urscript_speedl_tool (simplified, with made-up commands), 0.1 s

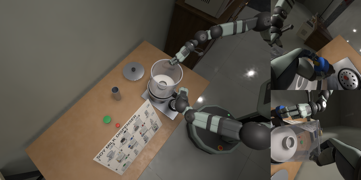R 201 706 488, -56 83 5, -48 -27 -83, 0, tips 12 31 104, 18 39 104, 4 42 103, -11 47 102. L 270 820 326, 6 98 19, -35 20 -92, 41, tips 13 -10 104, 20 -64 105, 6 -62 105, -8 -36 46. Base. Camera 1030, -2 91 41, 100 3 0

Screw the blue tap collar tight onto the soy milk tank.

right: speedl(in_tool([0.000, 0.000, 0.000, 0.00, 0.00, 0.00]), a=5)
right: rq_move(255)
right: set_thumb([0.000, 0.000, 0.000])
right: set_index([0.000, 0.000, 0.000])
right: set_middle([0.000, 0.000, 0.000])
right: set_ring([0.000, 0.000, 0.000])
left: speedl(in_tool([0.000, 0.000, 0.000, 0.00, 0.00, 0.00]), a=5)
left: rq_move(174)
left: set_thumb([0.005, 0.057, 0.009])
left: set_index([0.001, -0.038, 0.008])
left: set_middle([0.003, -0.023, 0.006])
left: set_ring([0.000, 0.000, 0.000])
set_base([0.000, 0.000, 0.00])
